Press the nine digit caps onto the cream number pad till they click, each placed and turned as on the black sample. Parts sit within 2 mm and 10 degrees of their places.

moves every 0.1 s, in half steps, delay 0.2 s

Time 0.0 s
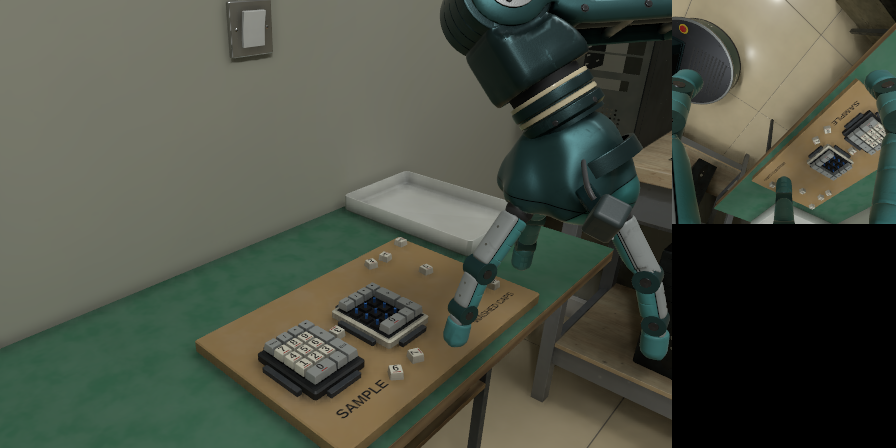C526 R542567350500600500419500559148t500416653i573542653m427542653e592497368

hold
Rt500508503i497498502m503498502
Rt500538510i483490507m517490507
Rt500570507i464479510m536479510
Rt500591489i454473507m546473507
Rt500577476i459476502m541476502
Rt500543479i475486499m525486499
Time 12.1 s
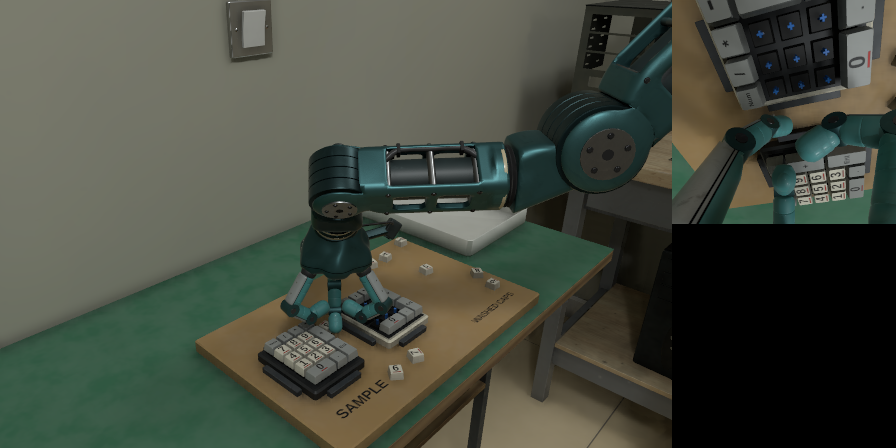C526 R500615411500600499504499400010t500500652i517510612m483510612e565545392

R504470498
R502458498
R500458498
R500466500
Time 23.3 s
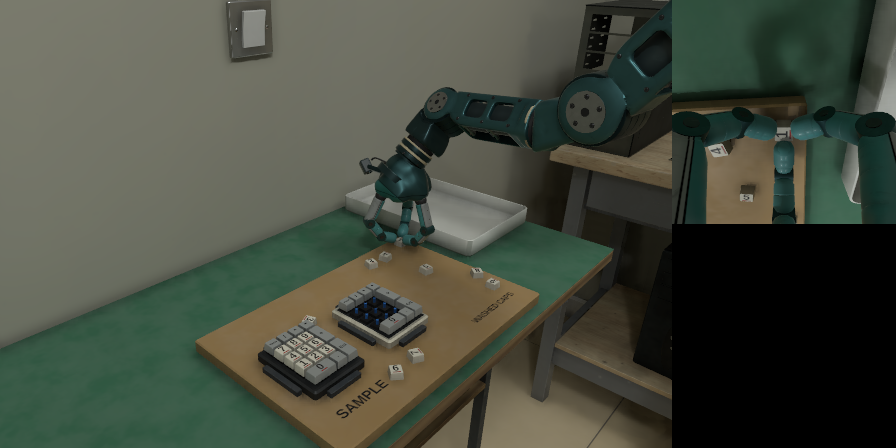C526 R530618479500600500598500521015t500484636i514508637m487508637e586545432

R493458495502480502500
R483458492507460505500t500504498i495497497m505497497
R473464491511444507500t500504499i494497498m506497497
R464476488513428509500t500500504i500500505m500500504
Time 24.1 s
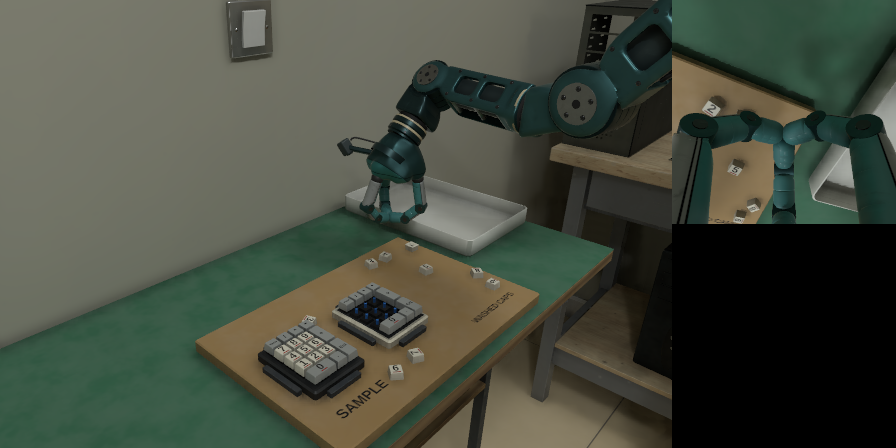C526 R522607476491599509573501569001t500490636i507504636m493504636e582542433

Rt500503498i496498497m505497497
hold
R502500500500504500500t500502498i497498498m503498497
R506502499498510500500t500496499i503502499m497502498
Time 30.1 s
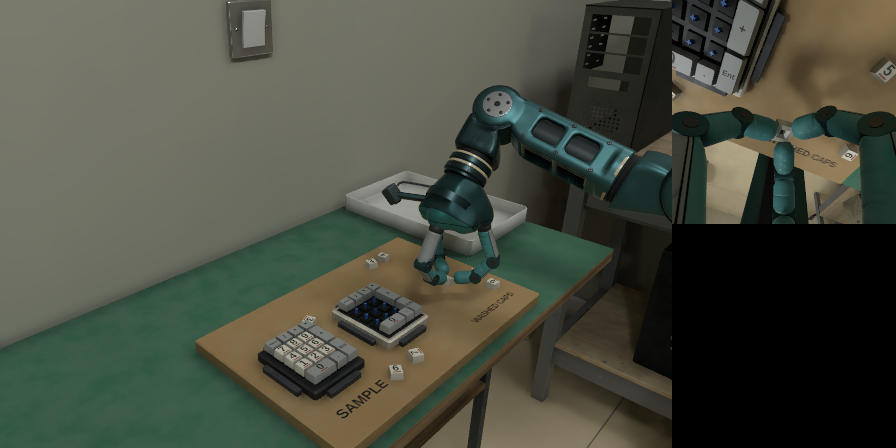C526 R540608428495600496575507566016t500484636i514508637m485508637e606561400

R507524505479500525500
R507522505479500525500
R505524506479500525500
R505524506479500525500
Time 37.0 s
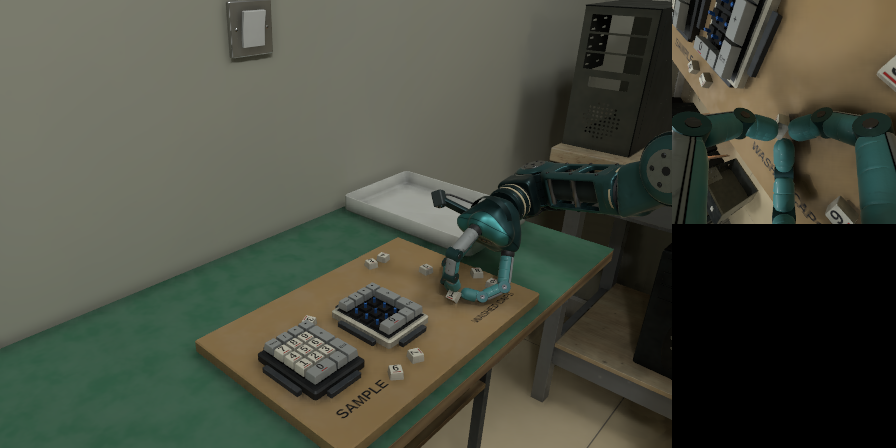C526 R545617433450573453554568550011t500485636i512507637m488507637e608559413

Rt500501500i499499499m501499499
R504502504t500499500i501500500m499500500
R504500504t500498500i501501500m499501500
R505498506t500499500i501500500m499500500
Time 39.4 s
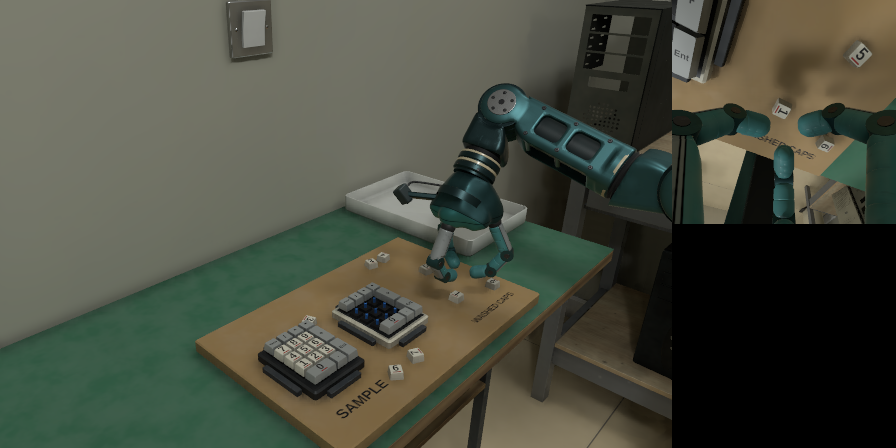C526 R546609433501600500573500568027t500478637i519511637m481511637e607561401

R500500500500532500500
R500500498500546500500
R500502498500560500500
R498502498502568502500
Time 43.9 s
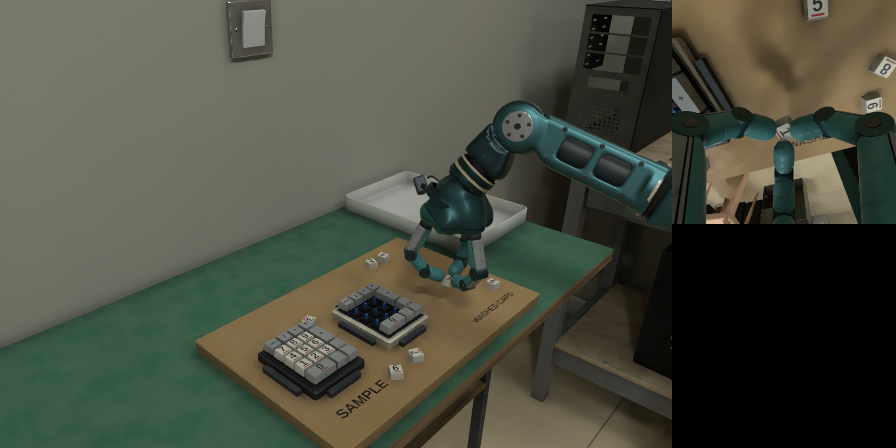C526 R542609430500600500600500493015t500484636i513507636m486508637e614562393

R439498456498412500500
R439500456498412500500
R439500458498412500500
R441500460500416500500
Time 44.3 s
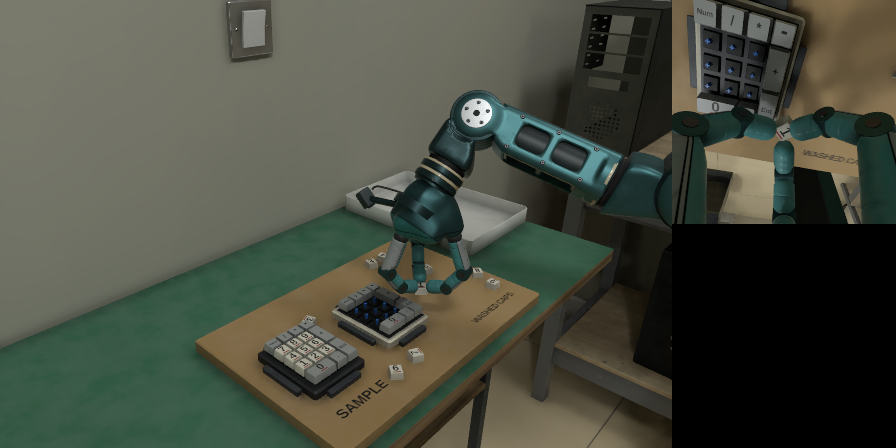C526 R530607422500600501587499550015t500484636i513507637m486508637e603561399

R448500464500424500500
R459500472498440500500
R474502481498460500500
R485504490500478500500
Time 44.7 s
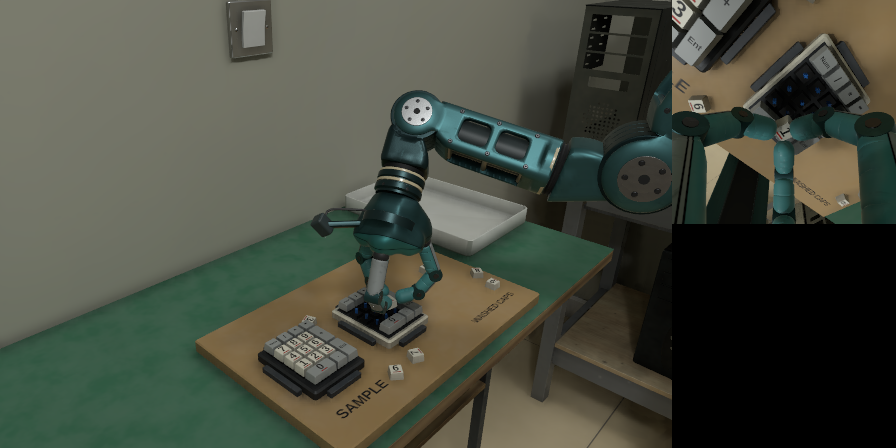C526 R518608413500600501544499590015t500484636i513507636m486508637e587556404

R496504496500492500500
hold
hold
hold
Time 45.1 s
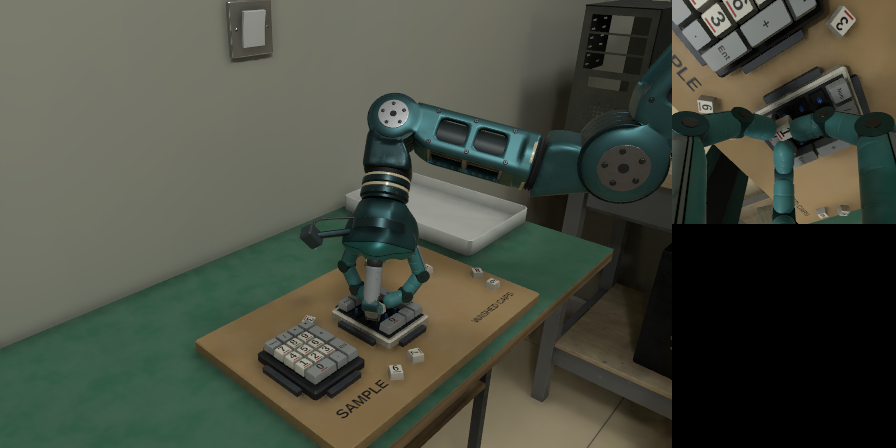C526 R514608411500600501525500597015t500484636i513507636m486508637e581553405

R500508502t500507495i490493493m511493492
R500516502500500498500t500506496i492495494m508494493
R502518502t500505497i494496496m507495495
R500516500t500504498i495496497m506495496
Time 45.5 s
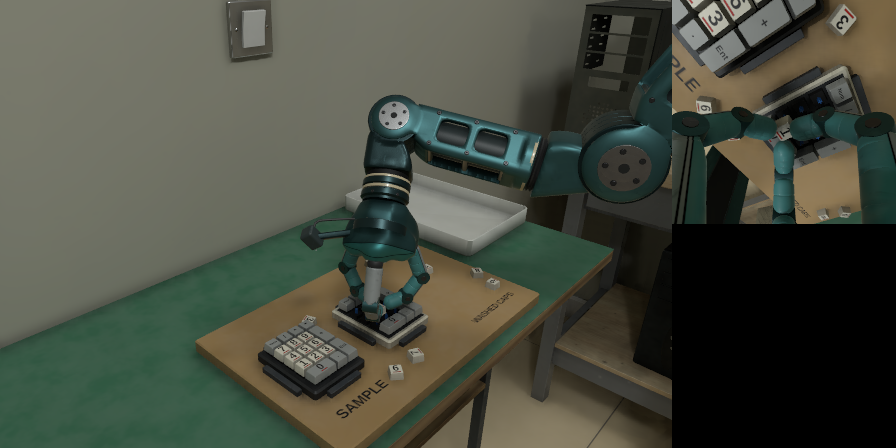C526 R514609411500600500525500597015t500484636i513507637m486508637e581553405

R500510500t500503498i496497497m505496496
R500506500t500502499i497498498m503497498
Rt500501499i499499499m501499499
Rt500499500i501500500m499500500
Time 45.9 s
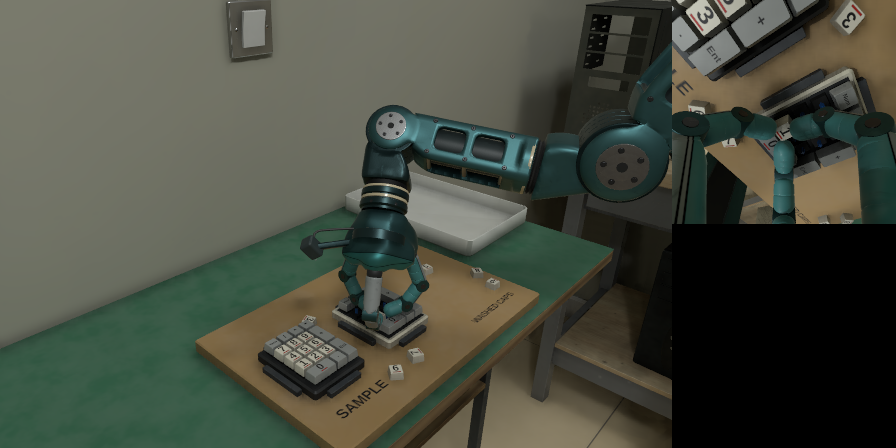C526 R514612411500600500525500597015t500484636i513507637m486508637e580553405

Rt500498500i501501500m499501500
Ri502501500m498501500
Ri502501500
hold
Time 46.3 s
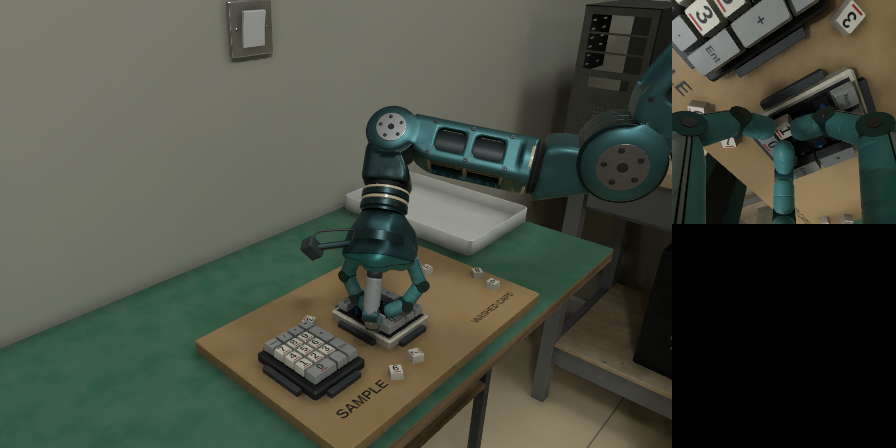C526 R514612411500600500525500597016t500483636i513508637m486508637e581553405

hold
R498496498
R498492498498500502500t500503500i497498500m503498500
Rt500505500i495497500m505497500
R500498500t500505500
Rt500505500i496498499m505497499
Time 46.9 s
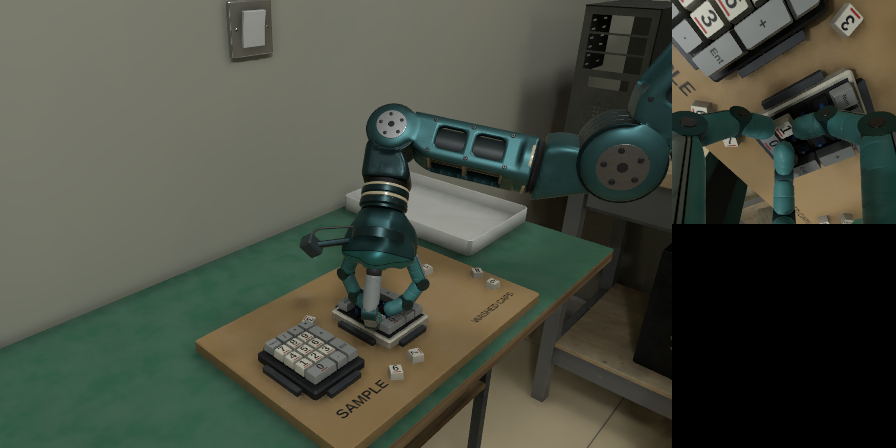C526 R514611411499600500525500597016t500483636i514508637m486508637e581553405

Rt500500499i499499499m501499499
Rt500504497i493496495m507496495
Rt500502500i499499500m501499500
R500508500t500504498i495497496m505497496
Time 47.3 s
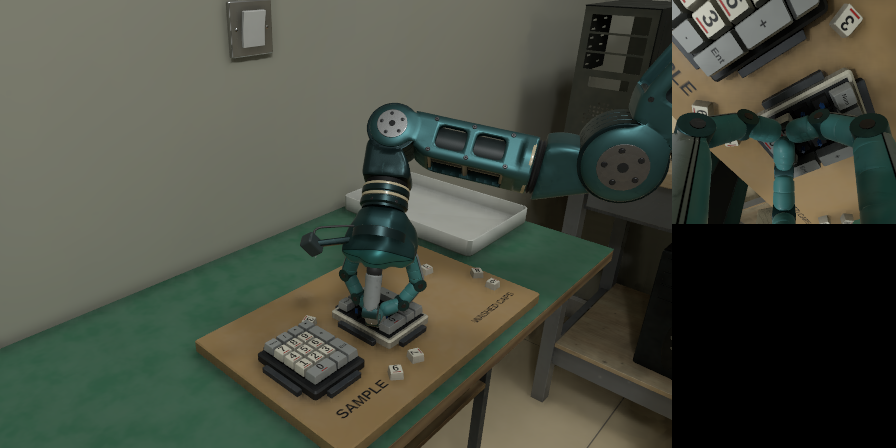C526 R514611411499600500525501597006t500488636i510505636m491505636e581553405

R500516500t500508495i488493491m512493491
R500520500t500500501i501501501m499500501
R500518502
R500518502m497501503
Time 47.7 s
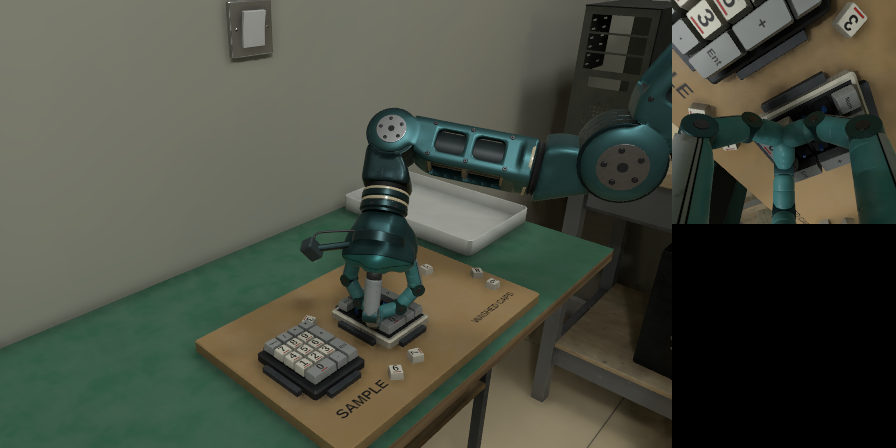C526 R514613411499600499525501597000t500492634i506504634m494504634e581553405

R500514502t500498503
R500504502t500499501i500500501m500500501
R500492502t500500501i498499500m502499500
R500486500t500497500i501501500m499501500
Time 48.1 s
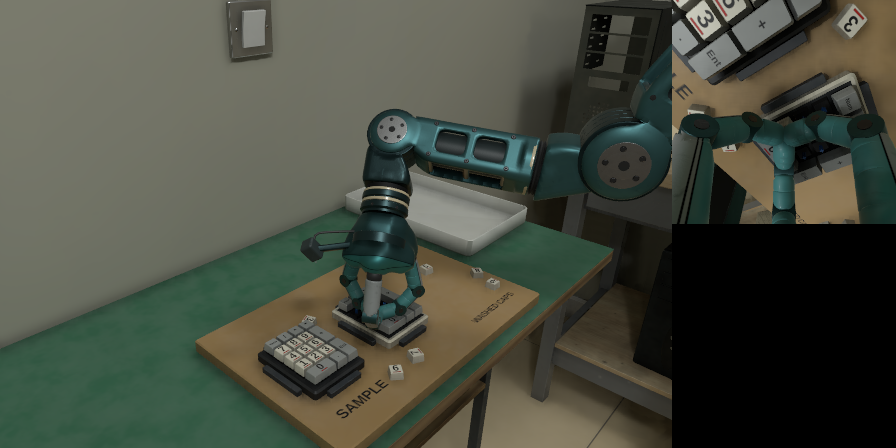C526 R514613411499600499525501597000t500492634i507504634m493504634e580552405

R502482500t500492501i507504501m493504501
Rt500488501i511506502m489506501
R502494500i510506502m490506501
hold
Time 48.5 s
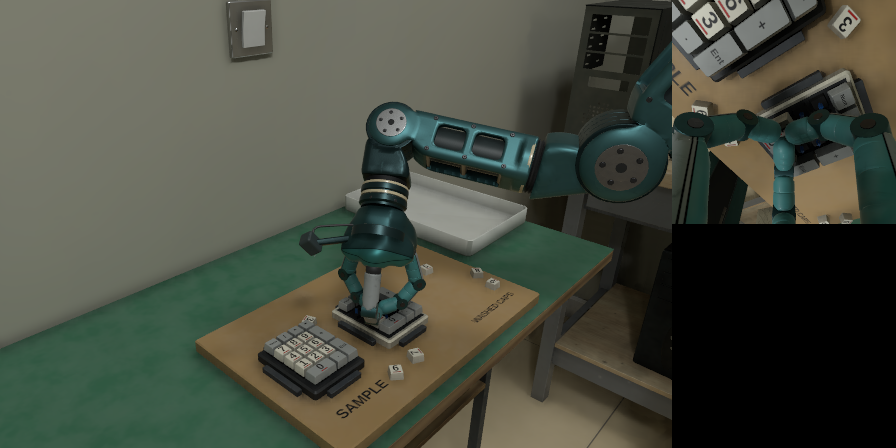C526 R514611411500600500525501597010t500486636i511506635m489506635e581553405

hold
hold
hold
R501496492500508500500
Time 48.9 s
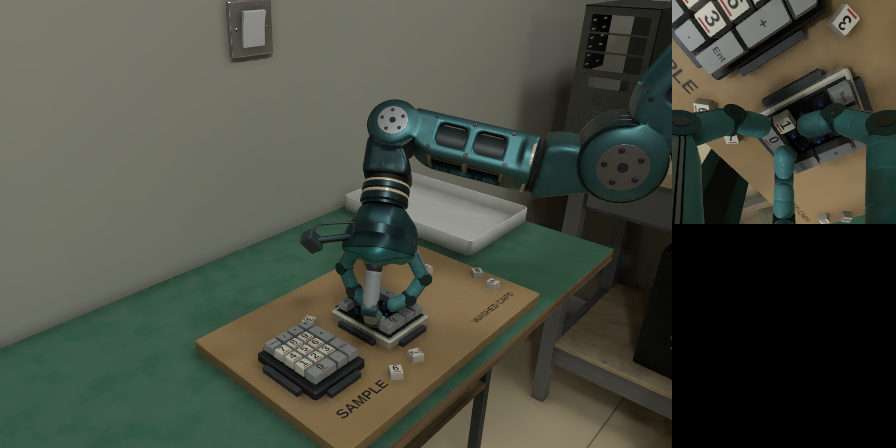C526 R514610411499600500525501597027t500478636i519511637m481511636e581553405

R504494483500520500500
R507496469500540498500
R509498457500558498500
R512500442502574500500
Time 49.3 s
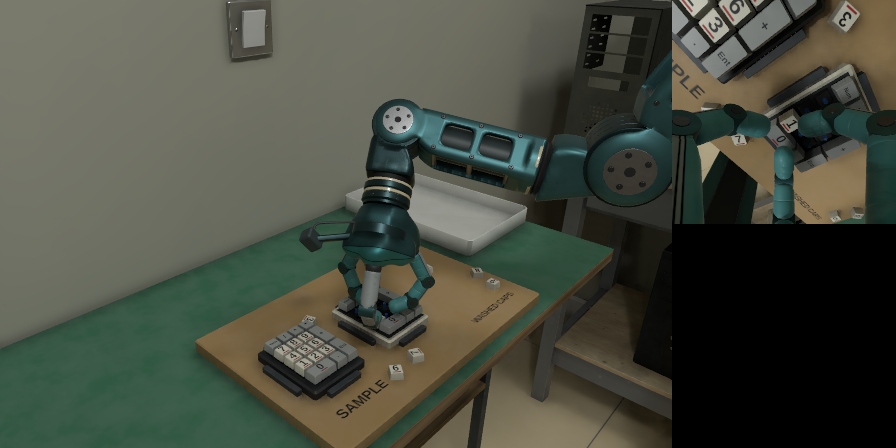C526 R514610409500600500532501595027t500478636i519511637m481511636e582554404

R515500436502582500500
R515502438500578500500
R512504446500568502500
R508506461500550502500
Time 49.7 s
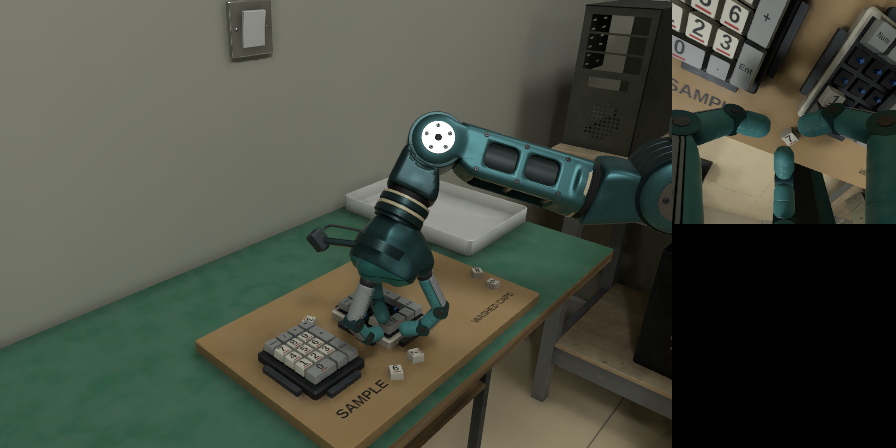C526 R517609399501600501572499569027t500478636i519511637m481511636e593559396

R503508475500532500500
R501506490498516500500
R502504496
R502502500500500500500
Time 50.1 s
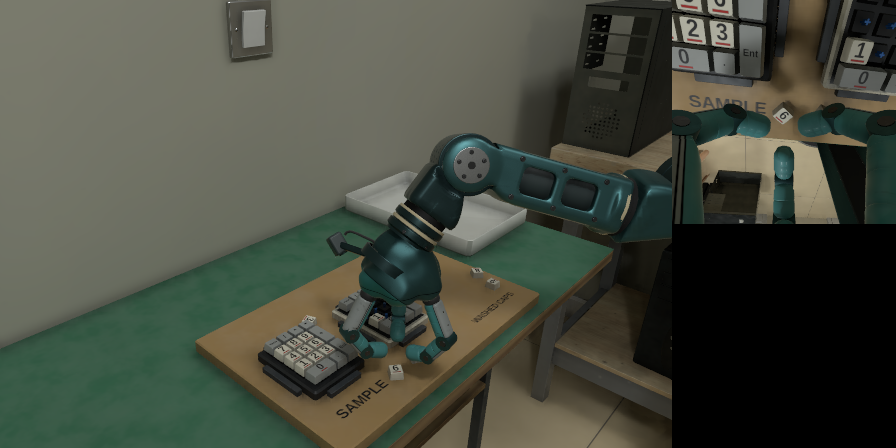C526 R518611390501600500593499536027t500478636i519511637m481511636e600561392

hold
hold
hold
R500510500
R500518500
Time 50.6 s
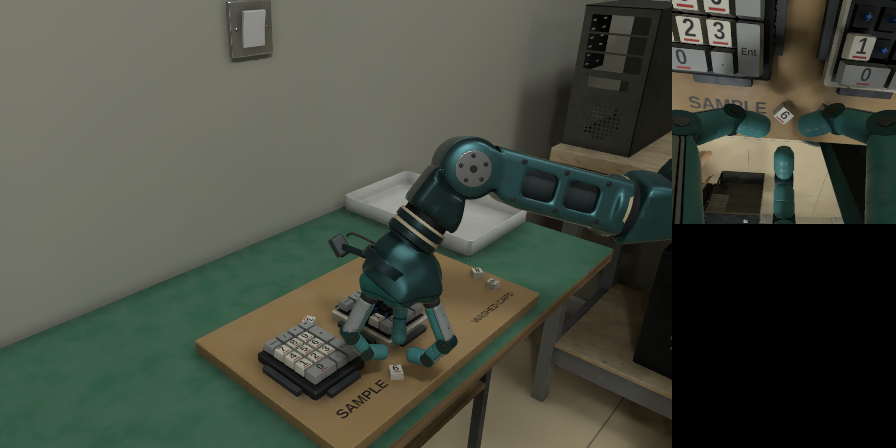C526 R519611390500600500593500536027t500478636i519511637m481511636e600561392

R500520500
R500518500
R500518500
R500516500t500501500i498499500m501499500
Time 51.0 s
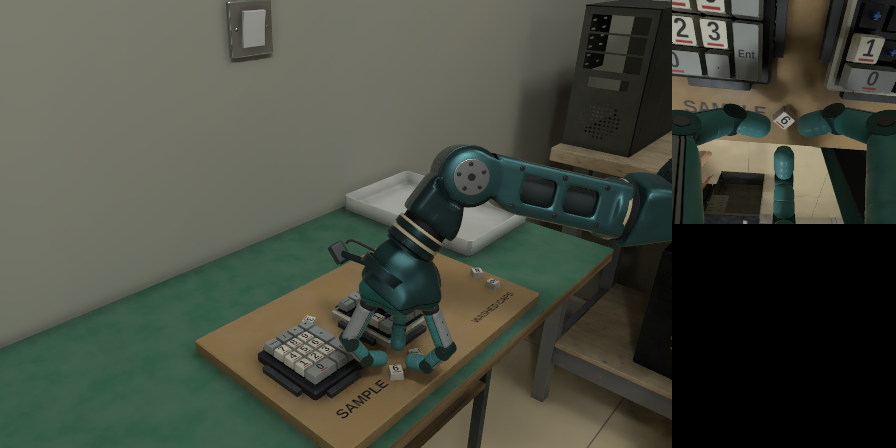C526 R519613390500600500593500536027t500478636i519511637m481511636e600561392

R500514500t500503499i497498498m503499499
R500510500t500501500i499499500m501499500
R500506500
hold
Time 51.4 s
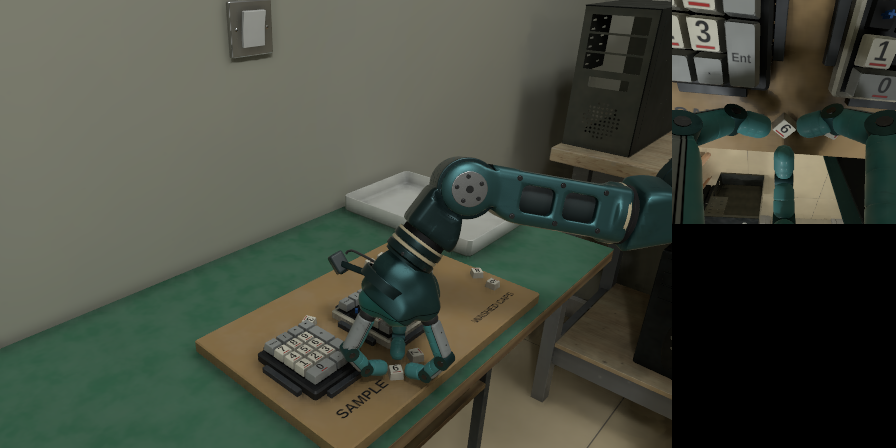C526 R519617390501600500593499536026t500479636i518511636m482511636e601561392

hold
Rt500502500i498499500m502499500
Rt500504500i496498500m504498500
Ri496498500
Rt500504500i496497500m504498500
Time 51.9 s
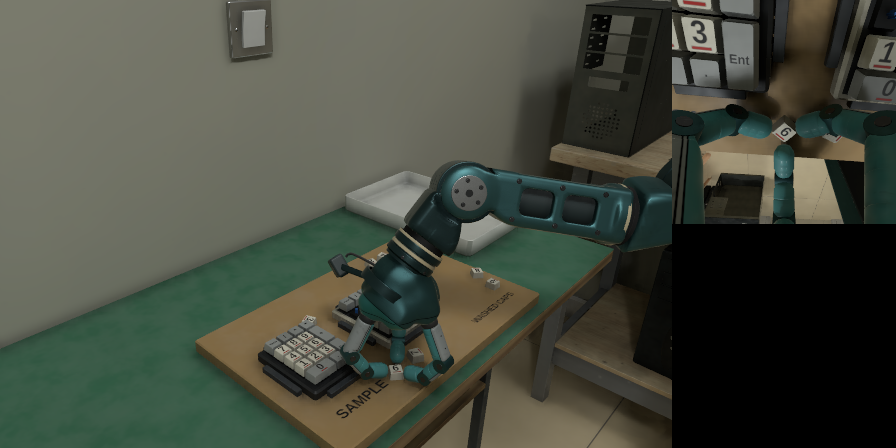C526 R518618390500600500593500536024t500480636i518510636m483510636e601561392

Rt500504501i496497500m504498501
Rt500499500i499500499m501500500
R502502500500502500500t500502497i495497495m505497496
Rt500506495i490494492m509495492
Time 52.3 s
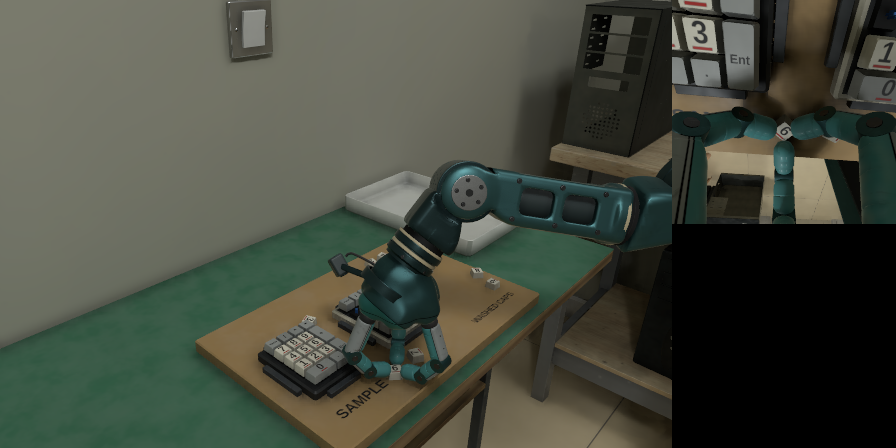C526 R518618390500600500593500536015t500484636i514508637m486508636e601561392

Rt500508494i488493490m512493490
Ri488493491m512493491
hold
hold
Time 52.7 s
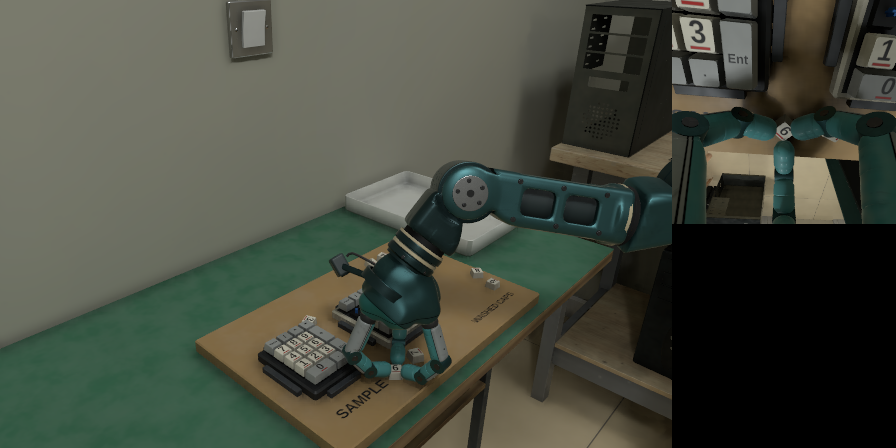C526 R519618390500600500594500535015t500484636i514508636m486508636e601561392

R500492500
R500482502500498500500
R499468510500492500500
R499458524500482500500
R497460545500466500500
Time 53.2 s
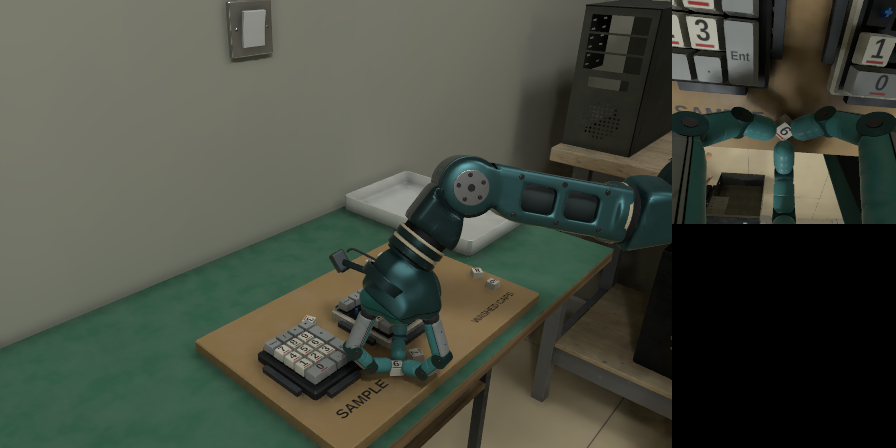C526 R519616390500600500593500536015t500484636i514508636m486508636e601561392

R497470567500448500500
R495482585500434500500
R494490595500426500500
R494498591500430500500
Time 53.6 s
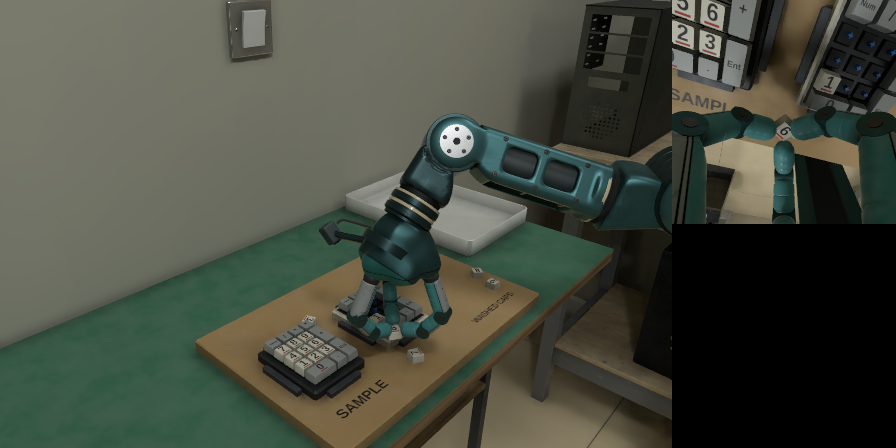C526 R519608400500600500580500561015t500484636i514508636m486508636e597560395

R497502579500438500500
R498506557500454498500
R498506534500472498500
R500506516500488500500
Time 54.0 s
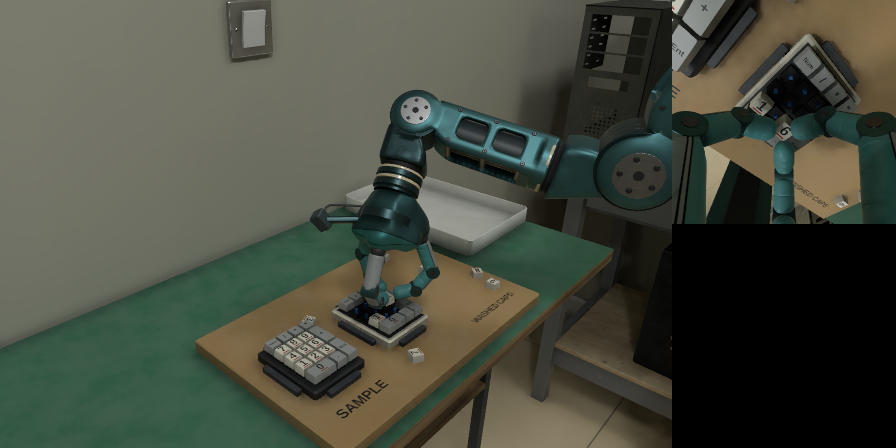C526 R518608418499600500543501590015t500484636i514508636m486508636e587555405

R501504506502496500500
hold
hold
hold
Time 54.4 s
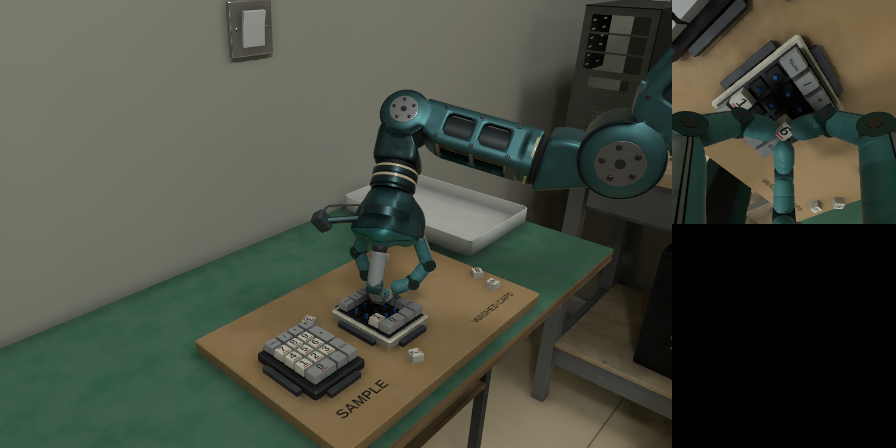C526 R518609421500600500535500594015t500484636i514508636m486508636e583553408

R500504500t500506496i491494493m509494492
R500508498t500505497i492495495m508496494
R502512498t500503498i494496496m506496495
R502514500i495497497m505497496
R500512500t500502499i496497497
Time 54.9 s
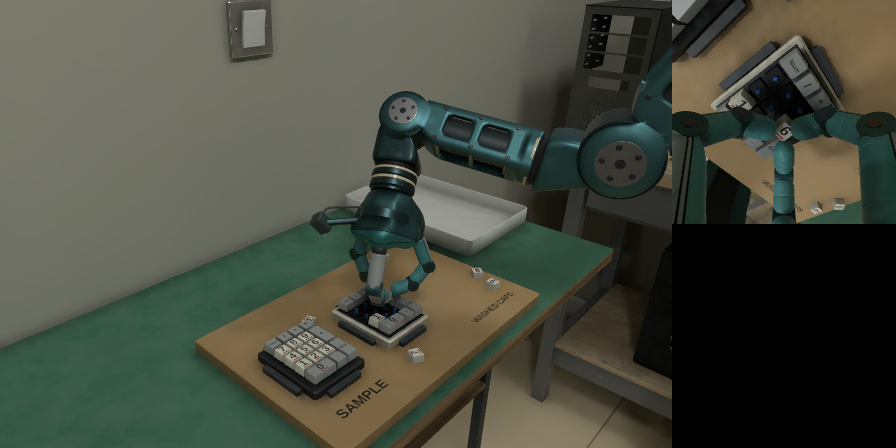C526 R518610421500600500535500594015t500484636i514508636m486508636e583553408

Ri497498498m503498498
Rt500501499i499499499m501499499
R500500500t500499500i501500500m499500500
Rt500498500i501501500m499501500
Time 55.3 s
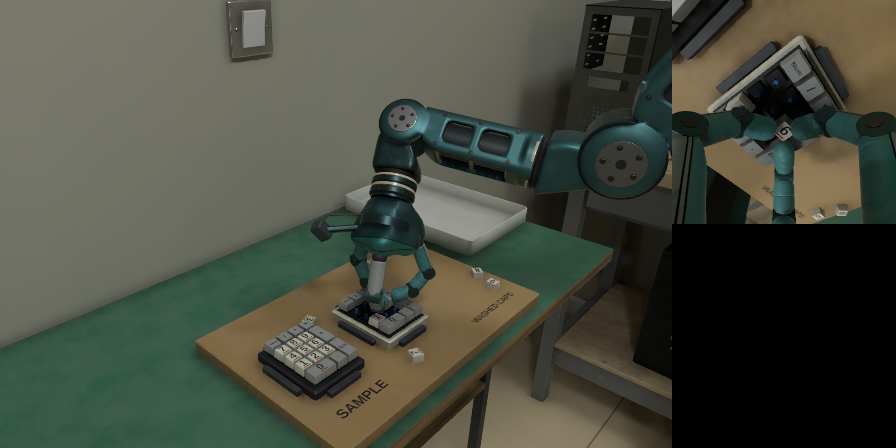C526 R518612421500600500535500593015t500484636i514508637m486508636e583553408

hold
Ri501501500m499501500
hold
Rt500498500i502501500m498501500
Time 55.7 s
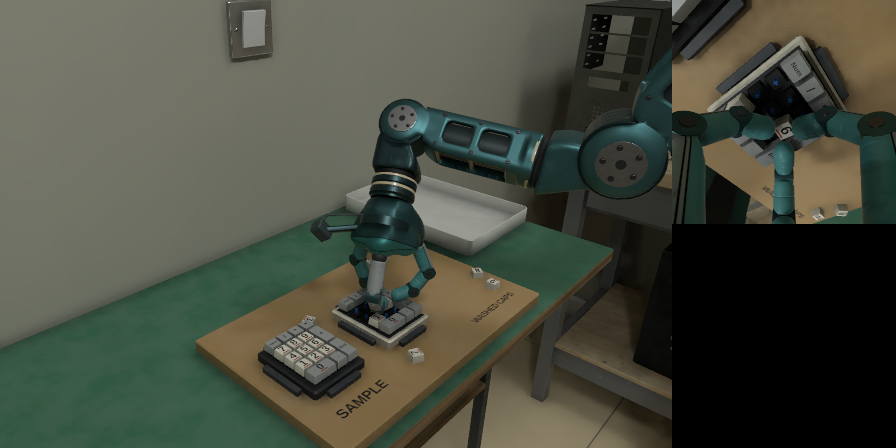C526 R518612421500600500535500594017t500482636i514508637m486508636e583553408

R500496500i502501500m498501500
R500494500500502500500
R500494500498506500500
R500498500498508500500
R500504500500506500500
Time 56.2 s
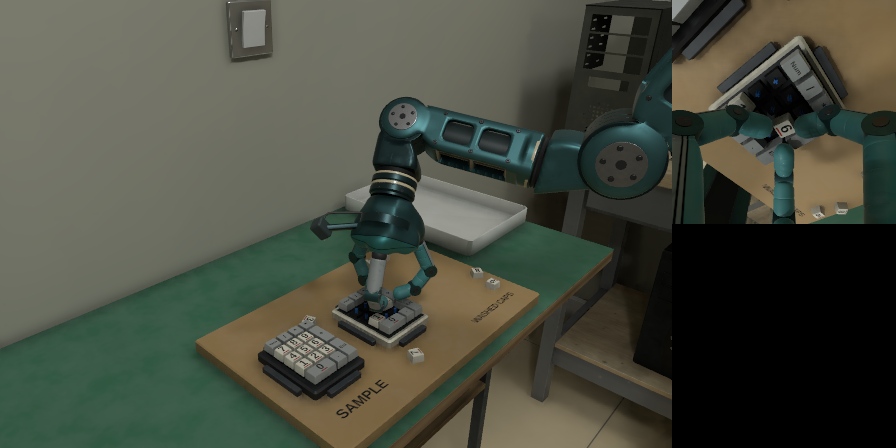C526 R518611421500600500536500593022t500480636i517510637m483510636e583553408

R500508500
hold
R500502500
hold
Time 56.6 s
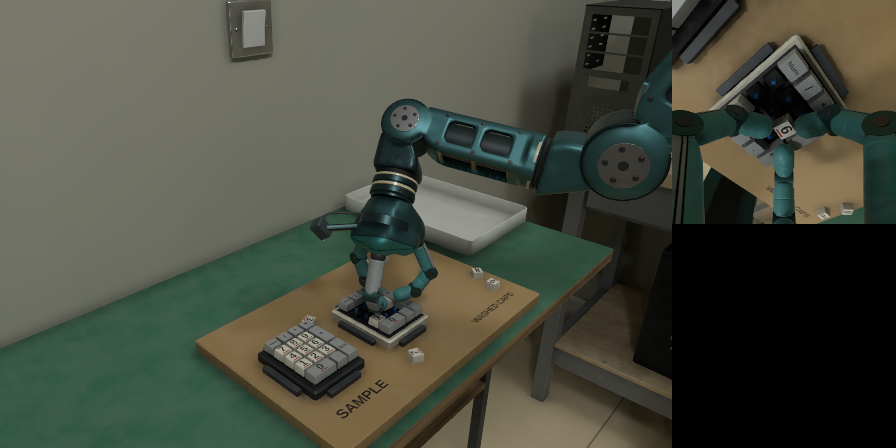C526 R518612421500600500539500592023t500480636i517510637m483510636e584554408

Rt500505500i495497499m504498500
hold
Rt500505500i496497500m504498500
Rt500504500i496498500m504498500
Rt500500499i499499499m501499499
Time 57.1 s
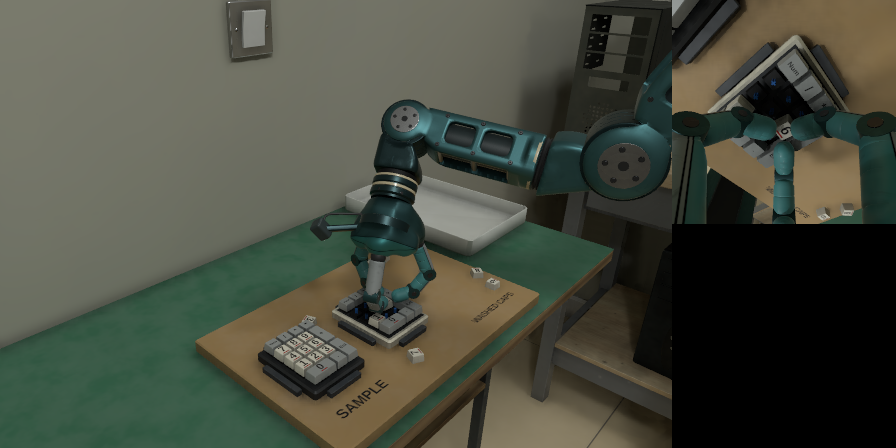C526 R518612421500600500539500592016t500484636i514508636m486508636e584554408

R500502500t500501498i498499497m503498497
hold
Ri498499498m502499498
hold
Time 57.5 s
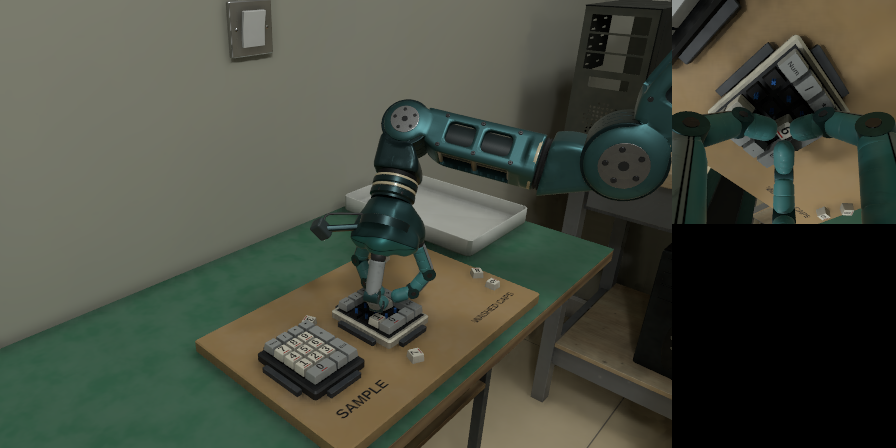C526 R518612421500600500539500592014t500484636i513507636m486508636e584554408

hold
R500500500500494500500
R500500500500488500500
R500500500500486500500
